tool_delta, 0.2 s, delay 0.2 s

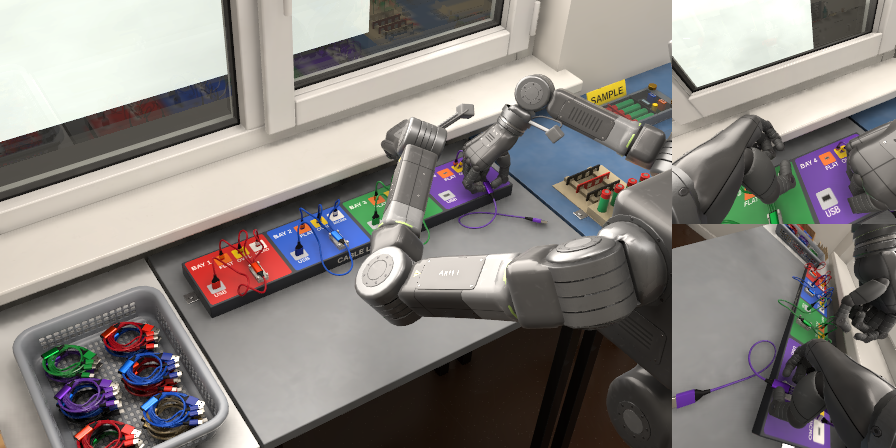R 305 1125 1367, 4 100 2, -91 4 -41, 9, tips 20 27 108, 18 59 108, 6 43 74, -10 41 66, -21 39 60. L 169 1053 1378, 29 90 31, 49 14 -86, 6, tips 17 -32 106, 18 -63 108, 6 -44 74, -10 -40 66, -21 -39 60. Base. Camera 1160, 0 67 75, 100 0 0

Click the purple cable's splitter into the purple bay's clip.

R500504498499500499491t493517493i499500500m500500501r500500499l501500500 L499500500500500500501t500500500i500500500m500500499r500500499l500500500 B500500500
